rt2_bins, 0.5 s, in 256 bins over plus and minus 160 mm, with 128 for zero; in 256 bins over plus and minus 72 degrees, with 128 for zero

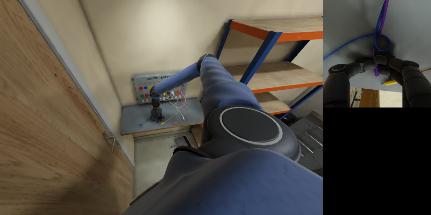R 632 -504 1, -6 4 -100, -49 -87 0, 0, tips 0 -14 157, 15 2 157, -15 13 159. Base. Head -44 46. Camera 114 -65 915, 49 -48 -73, -70 -72 0

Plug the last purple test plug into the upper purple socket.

0 128 128 167 128 128 124 255 128 125 131 128 131 131 128 130 131 128 128 128 128 128
